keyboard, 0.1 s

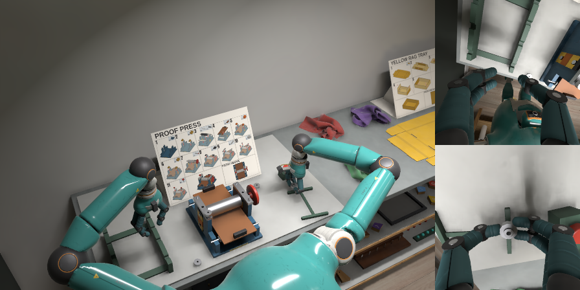R 305 1139 1137, -1 100 0, -25 -1 97, 16, tips 0 -17 129, 12 15 130, -12 15 130. L -207 964 799, 0 100 -1, 75 0 66, 36, tips 0 27 146, 12 -26 147, -12 -26 147. Base. Camera 1177, 0 63 78, 100 0 0

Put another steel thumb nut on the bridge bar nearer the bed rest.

R> x15
